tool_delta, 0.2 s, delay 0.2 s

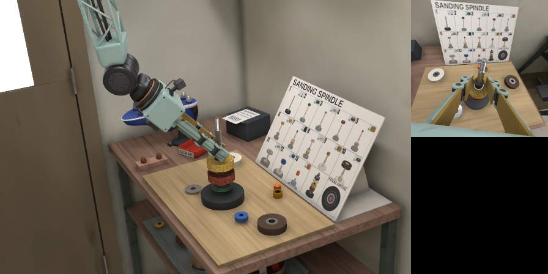R -19 685 1452, 67 73 13, 19 0 -98, 42. Camera 858, -3 41 91, 100 8 0

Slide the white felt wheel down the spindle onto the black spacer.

R499500480500500500501
